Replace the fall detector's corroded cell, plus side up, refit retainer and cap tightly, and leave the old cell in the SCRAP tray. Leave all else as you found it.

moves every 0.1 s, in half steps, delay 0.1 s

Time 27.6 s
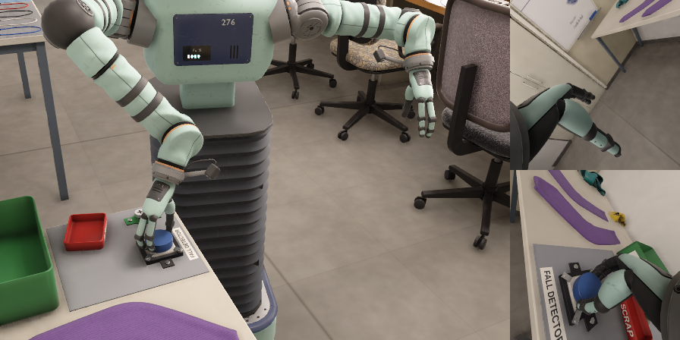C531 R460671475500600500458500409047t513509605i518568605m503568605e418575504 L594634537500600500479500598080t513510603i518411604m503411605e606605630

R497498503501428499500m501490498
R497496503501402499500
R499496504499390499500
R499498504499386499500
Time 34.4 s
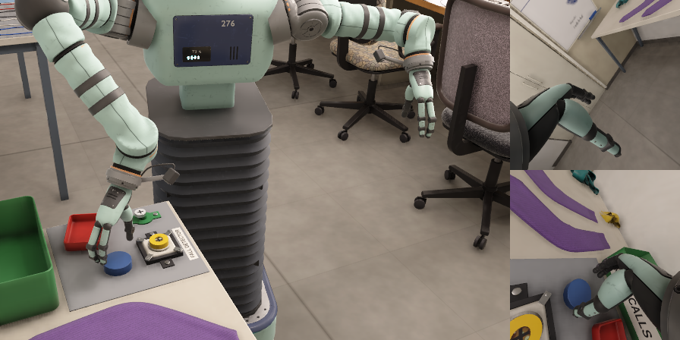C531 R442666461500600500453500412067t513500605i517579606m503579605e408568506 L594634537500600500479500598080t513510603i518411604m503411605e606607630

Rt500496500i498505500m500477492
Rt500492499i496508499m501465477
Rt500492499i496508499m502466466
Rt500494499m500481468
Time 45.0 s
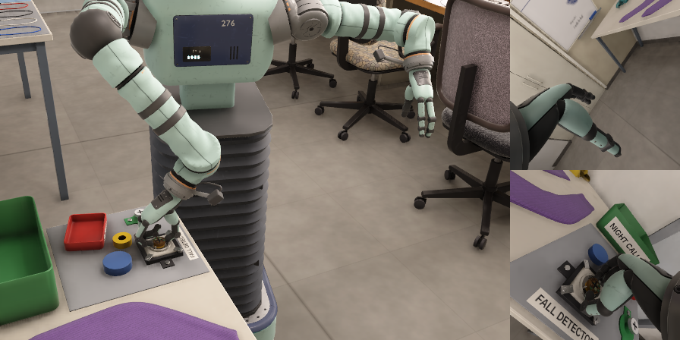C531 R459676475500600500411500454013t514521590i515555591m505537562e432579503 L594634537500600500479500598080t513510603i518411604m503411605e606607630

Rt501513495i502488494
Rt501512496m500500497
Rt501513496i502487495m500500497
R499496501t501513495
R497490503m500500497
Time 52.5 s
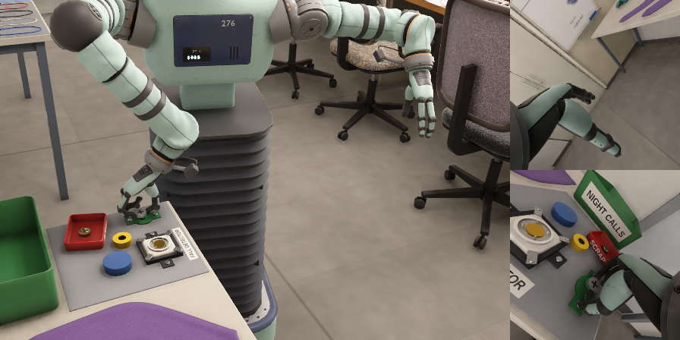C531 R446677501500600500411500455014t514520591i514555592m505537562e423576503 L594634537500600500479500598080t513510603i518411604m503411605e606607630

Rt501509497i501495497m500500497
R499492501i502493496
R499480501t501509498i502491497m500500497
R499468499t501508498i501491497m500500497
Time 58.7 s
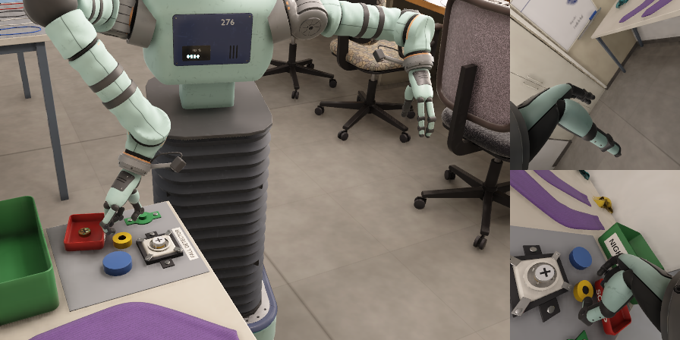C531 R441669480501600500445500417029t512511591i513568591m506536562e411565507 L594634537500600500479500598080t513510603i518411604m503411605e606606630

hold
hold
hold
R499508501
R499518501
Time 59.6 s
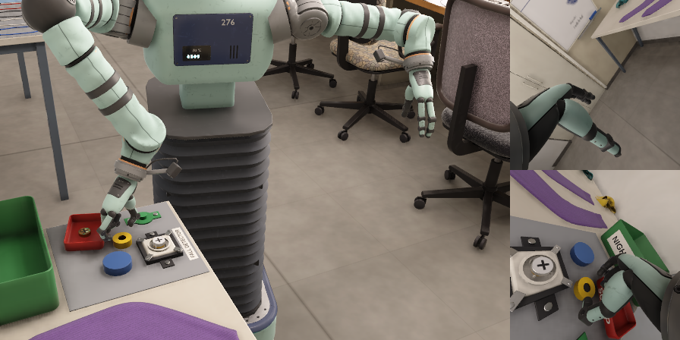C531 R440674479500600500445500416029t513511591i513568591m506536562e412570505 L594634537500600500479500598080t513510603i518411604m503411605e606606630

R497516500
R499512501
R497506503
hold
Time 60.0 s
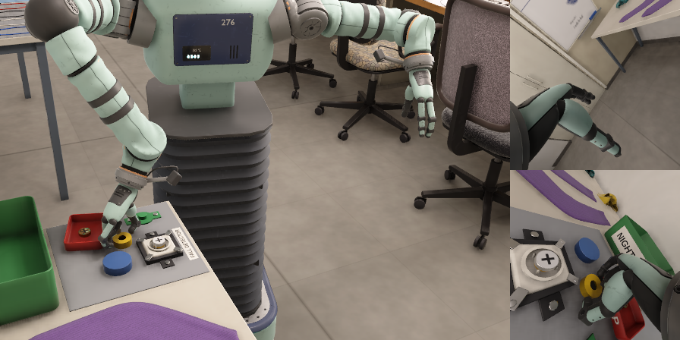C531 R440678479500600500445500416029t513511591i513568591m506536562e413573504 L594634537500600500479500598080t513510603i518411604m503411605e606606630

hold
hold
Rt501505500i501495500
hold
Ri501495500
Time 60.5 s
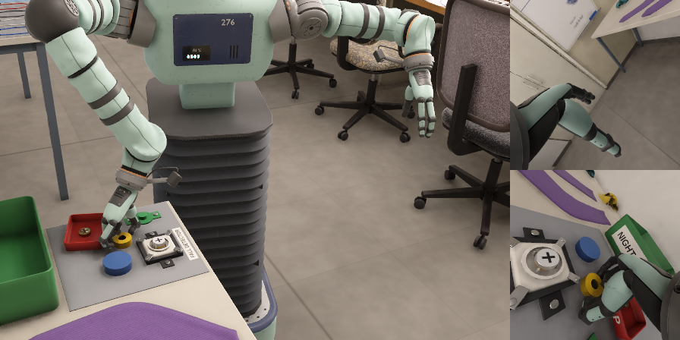C531 R440678479500600500445500416024t513514591i514565591m506536562e412573504 L594634537500600500479500598080t513510603i518411604m503411605e606606630

Rt500503500i500495500
Rt500502500i500495500
Rt500498500i500499500
Rt501510497i502489495m500500499
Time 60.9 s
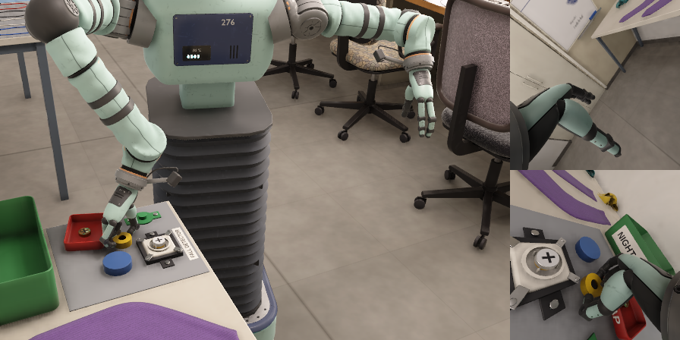C531 R440678479500600500445500416022t513515591i514561592m506536562e412573504 L594634537500600500479500598080t513510603i518411604m503411605e606606630

Rt502523492i504479489m500500497
Rt504531487i506474483
Rm500500497
R499490501t504532484i506472482m500500497
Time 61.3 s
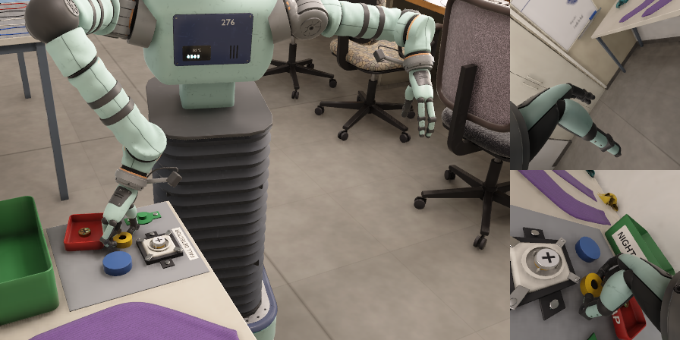C531 R440678479500600500445500416019t513516591i514560591m506536559e412573504 L594634537500600500479500598080t513510603i518411604m503411605e606606630

R499478501
R499464501500502500500m500500497
R501450501500508500500
R514454497500518500500
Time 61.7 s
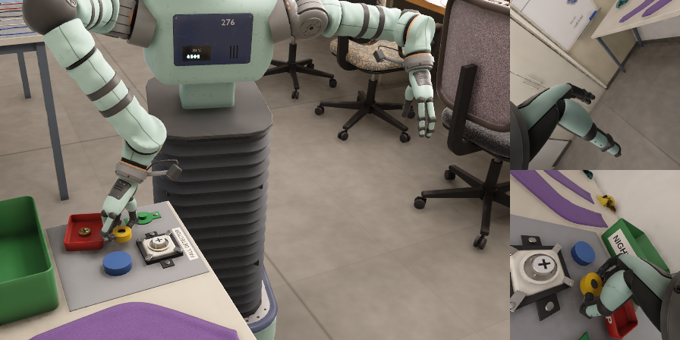C531 R441671479500600500443500418019t513518591i514561592m506536555e411567506 L594634537500600500479500598080t513510603i518411604m503411605e606606630

R535472491500530500500i506471480m500500498
R555488488500540500500
R567496486501548501500
R565498489500546500500t504530483m500501499
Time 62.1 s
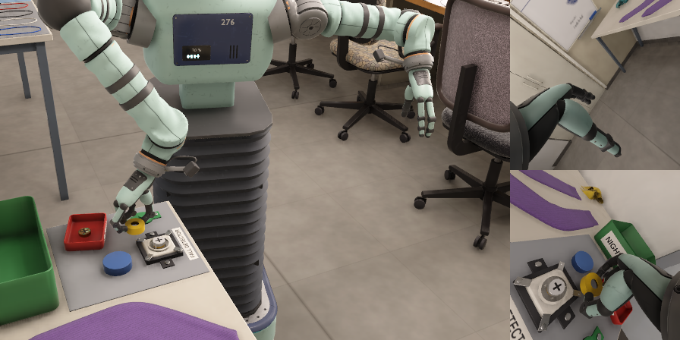C531 R452668477500600500422500438018t513518592i514561592m506536554e423569505 L594634537500600500479500598080t513510603i518411604m503411605e606606630

R551502492499536499500
R528510496500522500500
R508516500500510500500
R500516503
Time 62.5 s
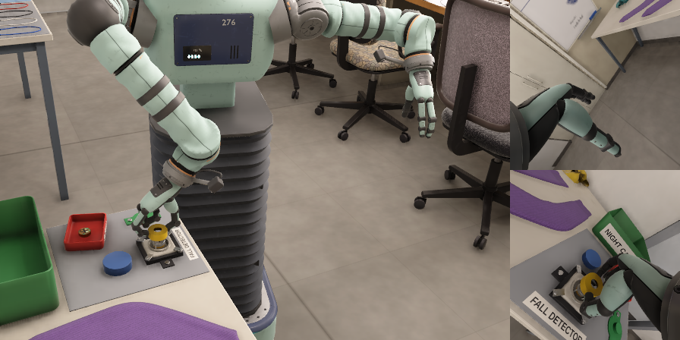C531 R460670475500600501411500454019t514518592i514561592m506537553e431574504 L594634537500600500479500598080t513510603i518411604m503411605e606606630

R499506501499500499500
hold
hold
R496500502
R496504502
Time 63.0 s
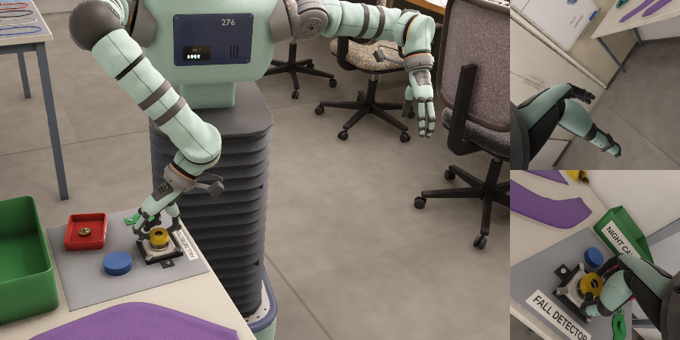C531 R460671475500600500411500454019t514518592i514561592m506537553e431575504 L594634537500600500479500598080t513510603i518411604m503411605e606606630

R497506503
R497508503
R497508503
R499508501
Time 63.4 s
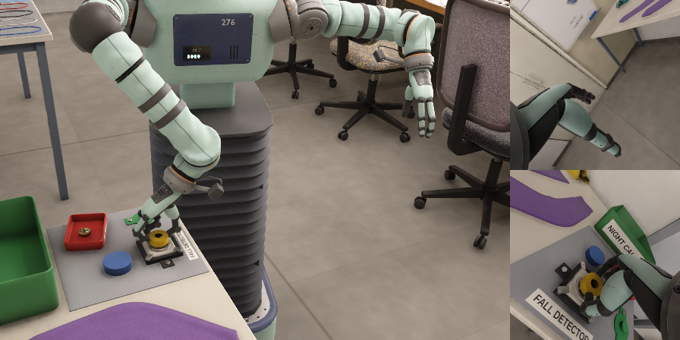C531 R459674476500600500411500454019t514518592i514561592m506537553e432577504 L594634537500600500479500598080t513510603i518411604m503411605e606606630

R499510501
R497510500
R497512500
R497516500
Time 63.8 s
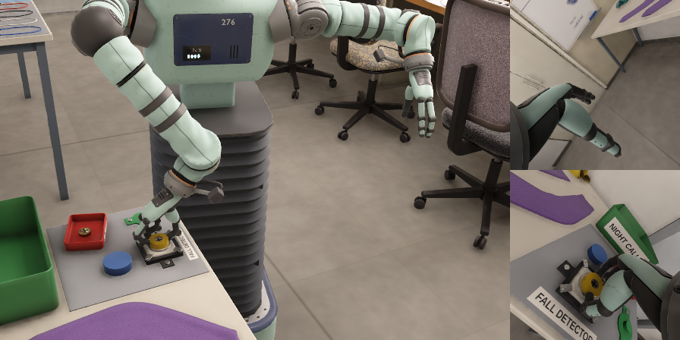C531 R460675476500600500411500454019t513518591i514562591m506537553e432578504 L594634537500600500479500598080t513510603i518411604m503411605e606606630

R496520502
R496524502
hold
R494518500t504529486i506469483
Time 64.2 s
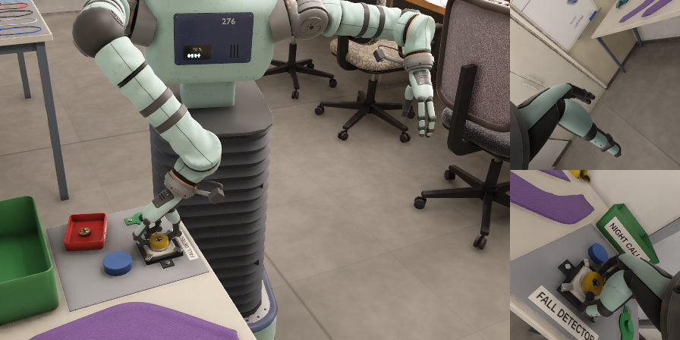C531 R460676476500600499411500454019t513519589i514563590m506537553e432579504 L594634538500600500479500598080t513510603i518411604m503411605e607606630

R494506500
R494496500
R496494499
hold
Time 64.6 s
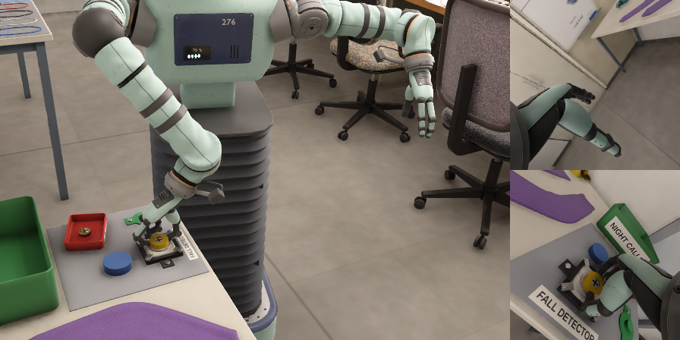C531 R460676476500600500411500454019t513519590i514562591m506537553e432579504 L594634537500600500479500598080t513510603i518411604m503411605e607606630

hold
hold
Rt503524489i504475487
R496498499t501509497i501490497
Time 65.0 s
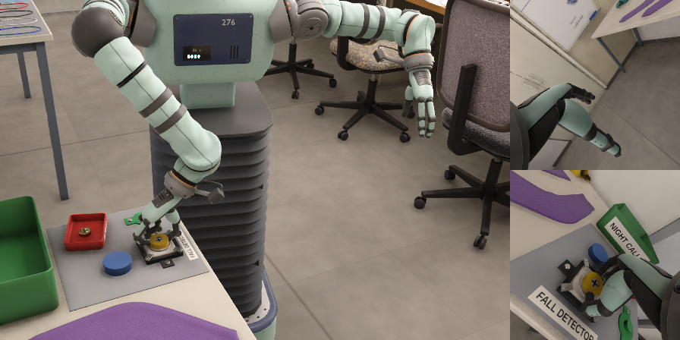C531 R460675476500600500411500454019t513519591i514562591m506537553e432578504 L594634537500600500479500598080t513510603i518411604m503411605e606606630

Rt500499500i500501500
R497500500t500499500
R496498502t500498500i500503500
R496494502t500498500i500502500
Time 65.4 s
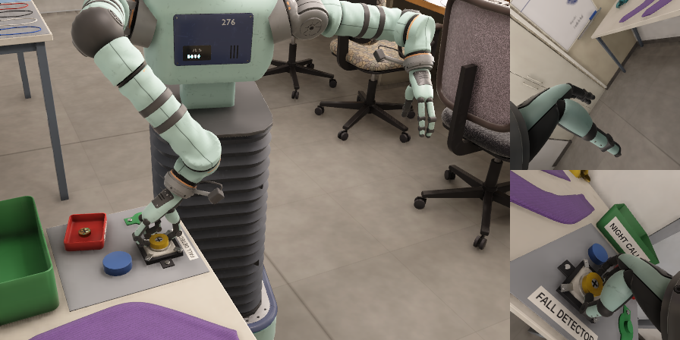C531 R460675476500600500411500454022t513517591i514564591m506537553e432578504 L594634537500600500479500598080t513510603i518411604m503411605e606606630

R497480500t499494500i499506500m500500501
R497466500t499490500i499506501m500499505
R491458498500490500500t500492501i499505501m500498506
R481458488500476500500t500497501i499502501m500499506
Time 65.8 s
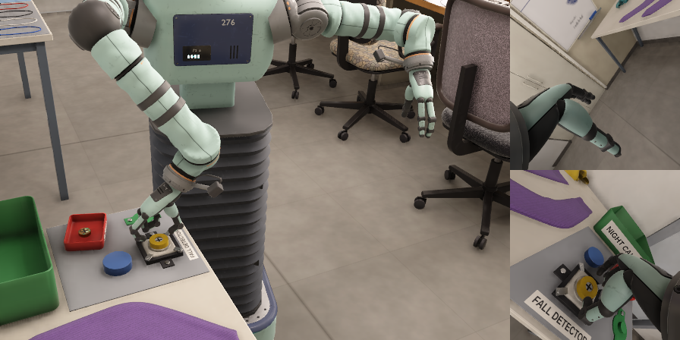C531 R459670475500600500413500451033t512508591i514570592m506536557e430573505 L594634537500600500479500598080t513510603i518411604m503411605e606606630

R463474472500460500500m500500505
R447490457500448500500t500501500
R441498452500446500500e425494502
R444498454500448500500e428496504
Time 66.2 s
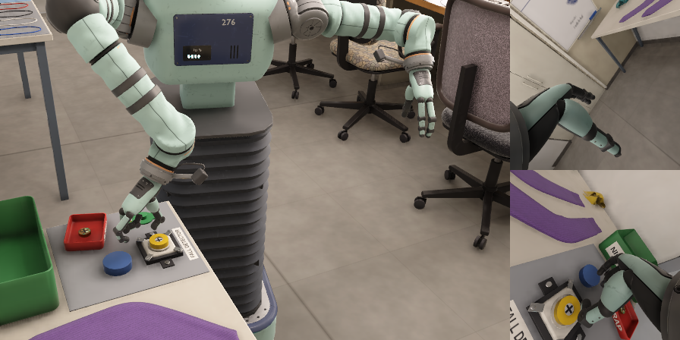C531 R449666466500600500435500424033t512508592i513570593m506536562e417568505 L594634537500600500479500598080t513510603i518411604m503411605e606606630

R456498468500460500500
R472496480500476500500
R485496489499488499500
hold
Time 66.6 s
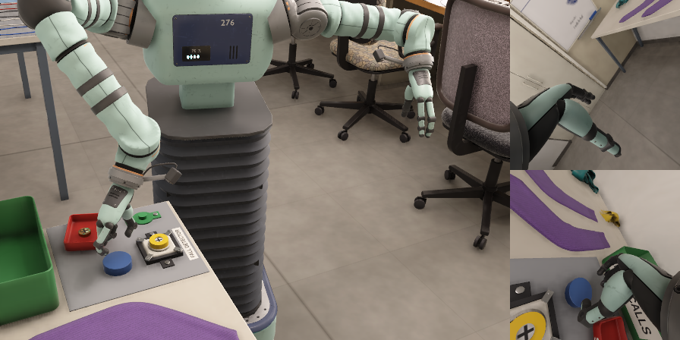C531 R442666461500600500454500411033t512508592i513570593m506536562e409568506 L594634537500600500479500598080t513510603i518411604m503411605e606606630

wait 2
Rt501500501i500501501m500500501
Rt501497506i500505507m499501510
Rt503491510i502512511m498508527
Rt501485510i504515509m498532539
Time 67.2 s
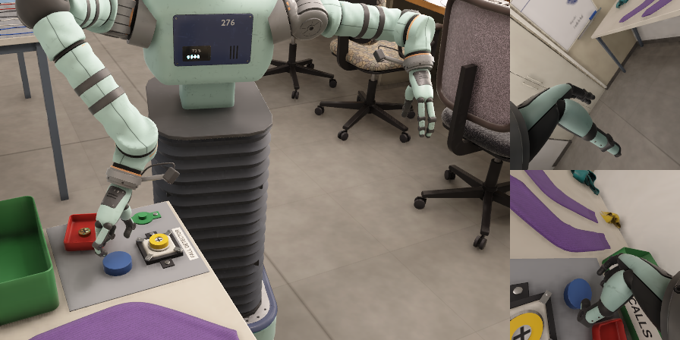C531 R442666461500600500453500411037t513506596i513575598m505536568e409568506 L594634537500600500479500598080t513510603i518411604m503411605e606606630

Rt500486506i505511505m499551532
Rt499491501i503506501m500540515
Rt499496499m500525502
R497498503m500510499
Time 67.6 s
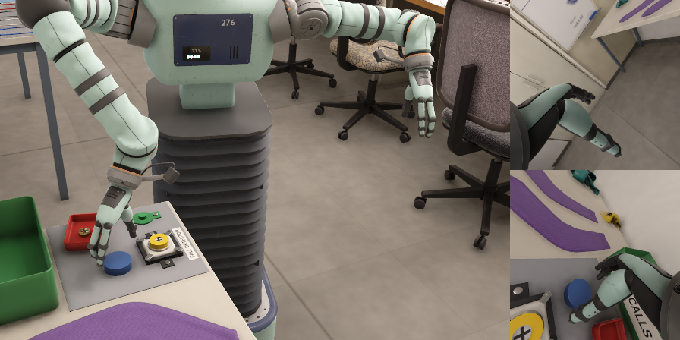C531 R443666461500600500453500412081t514491604i517589604m503582606e409568506 L594634537500600500479500598080t513510603i518411604m503411605e606606630

Rt499499500
hold
Rm500501500
Rt500504501i500499500m500499500
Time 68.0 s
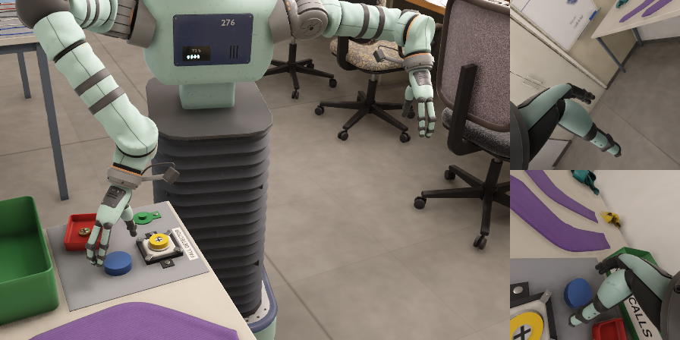C531 R442666461500600500453500412081t513489603i517590604m503589605e409568506 L594634537500600500479500598080t513510603i518411604m503411605e606606630

R499504501t500505501i500495501m500495500
R499512501t500505501i500495501
R497516500t500504500i501494501m500495500
R497516500t500508501i500494501m500498500
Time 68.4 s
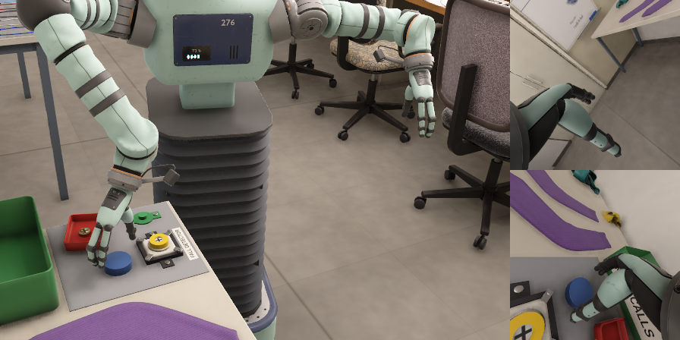C531 R443668461500600500454500411078t513495604i517585605m503585605e409570506 L594634537500600500479500598080t513510603i518411604m503411605e606606630

R497518503t500501500i500499500
R497518503i500500499m500498500
R499516501t500498500i500501500
R499514501
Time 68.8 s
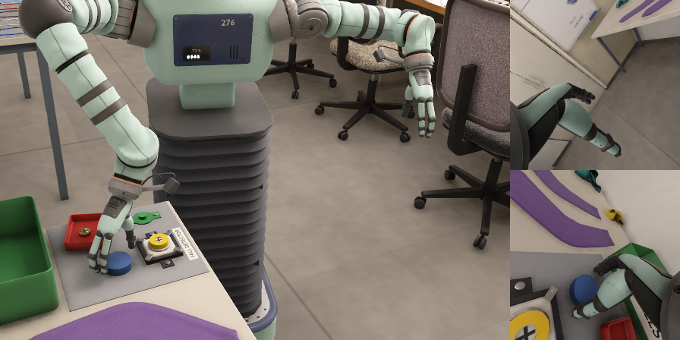C531 R442673461500600500453500412072t513497605i518581605m503583605e410573505 L594634537500600500479500598080t513510603i518411604m503411605e606606630

R499508501
hold
hold
Rm500499500
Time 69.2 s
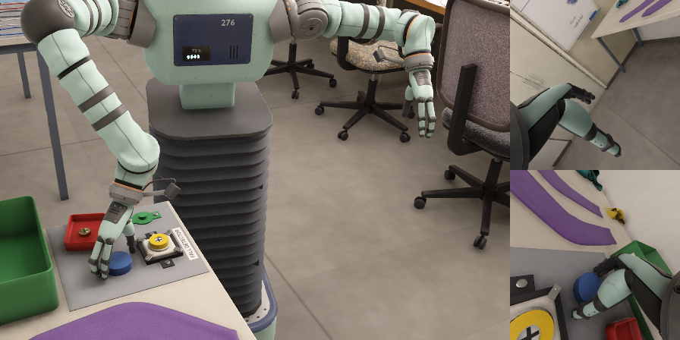C531 R443675461500600500453500412072t513497605i517582606m503581605e410574504 L594634537500600500479500598080t513510603i518411604m503411605e606606630

Rt500504500i500496500m500495500
Rm500495500
Rm500495500
Rt500503499i500497499m500495500
Rt500503500i500497500m500495500
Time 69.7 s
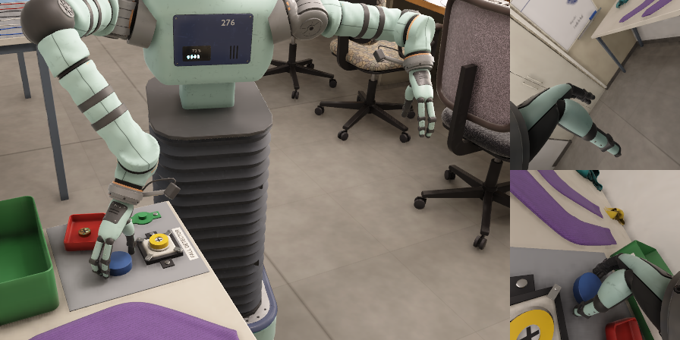C531 R443675461500600500453500412062t513501605i517577605m503575605e410574504 L594634537500600500479500598080t513510603i518411604m503411605e606606630

Rt500504500i500496500m500495500
Rt500505500i500495500m500495500
Rm500495500
Rt500504500i500496500m500495500
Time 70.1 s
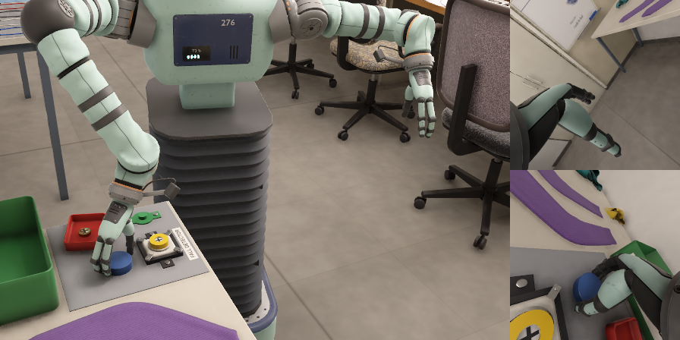C531 R443675461500600500453500412052t513506605i517572605m504570605e410574504 L594634537500600500479500598080t513510603i518411604m503411605e606606630

Rt499500500i500495500m499500500
Ri500495500m500501500
Ri500495500
Rt501507500i500497500m500497500
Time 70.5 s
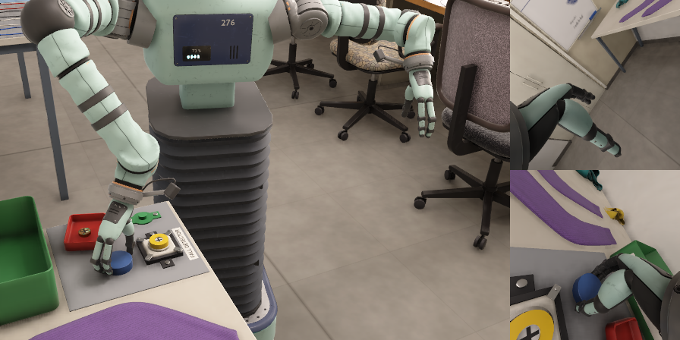C531 R443675461500600500453500412051t512505605i517568605m503570605e410574504 L594634537500600500479500598080t513510603i518411604m503411605e606606630

Rt501517499i500493499m500494499
Rt502525497i500488498m500492498
Ri500487498
R497488500t501523496i500485497m501491498
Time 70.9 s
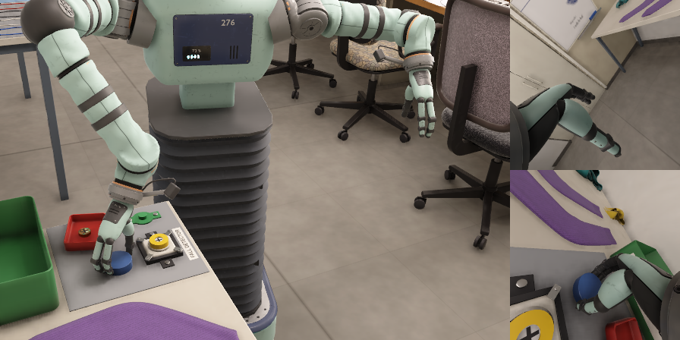C531 R443675461500600500453500412047t513508605i518567605m503568605e410574504 L594634537500600500479500598080t513510603i518411604m503411605e606606630

R499474501
R502460504500498500500i499485498
R505452507500496500500
R518462519500492500500
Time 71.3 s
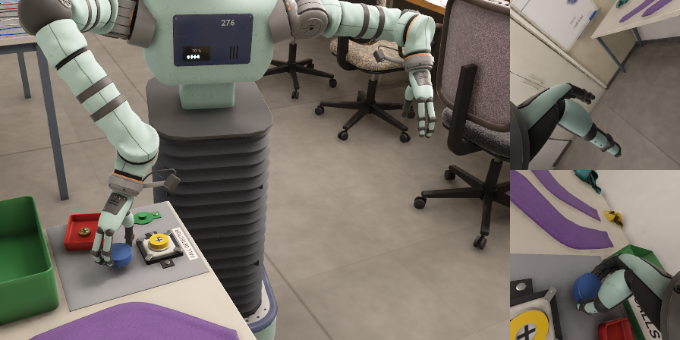C531 R443667461500600500455500411047t513508604i518567605m503568605e409568506 L594634537500600500479500598080t513510603i518411604m503411605e606606630

R535480532500486500500
R551492542500482500500
R560496547500482500500
R551498545500484500500
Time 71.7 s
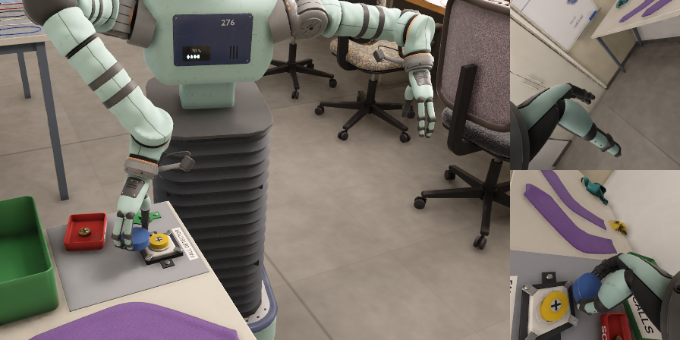C531 R454665470500600500466500406047t513508604i518567605m503568605e414565506 L594634537500600500479500598080t513510603i518411604m503411605e606606630

R538498535500488500500t502523497
R522502520500492500500
R509510508
R502510504501498499500
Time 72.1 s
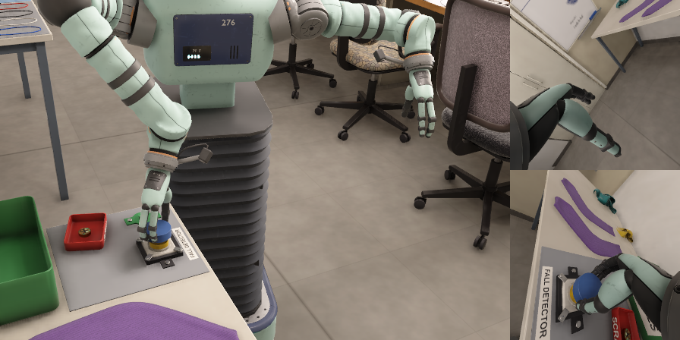C531 R460666475500600500472500404047t513508605i518567605m503568605e419566506 L594634537500600500479500598080t513510603i518411604m503411605e606606630

hold
hold
R496502502
R497506500
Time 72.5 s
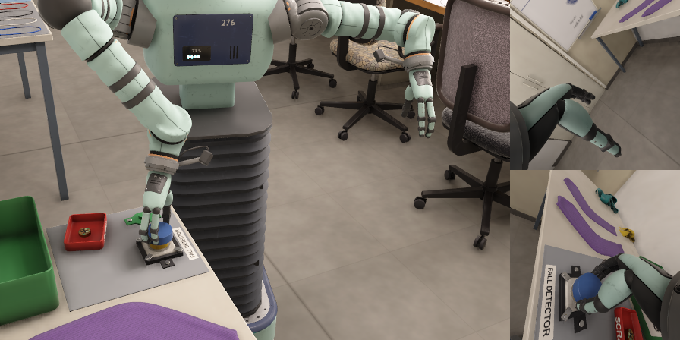C531 R460668475500600500473500404047t513508605i518567605m503568605e419567506 L594634537500600500479500598080t513510603i518411604m503411605e606606630

R497510500
R497512500
R497512500
R497510503
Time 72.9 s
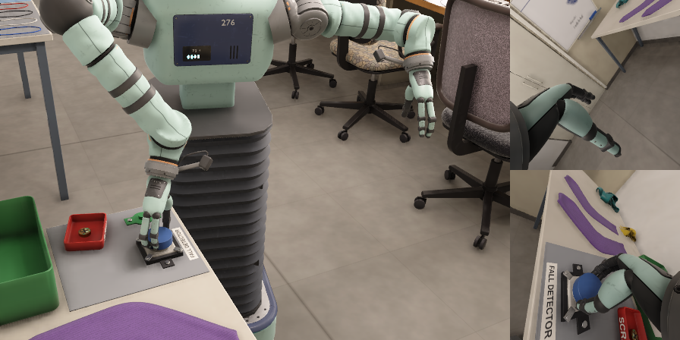C531 R460671475500600500473500404047t513508605i518567605m503568605e419569505 L594634537500600500479500598080t513510603i518411604m503411605e606606630

R497504503
R497502503500504500500
R496502502500524500500
R496502502500552500500
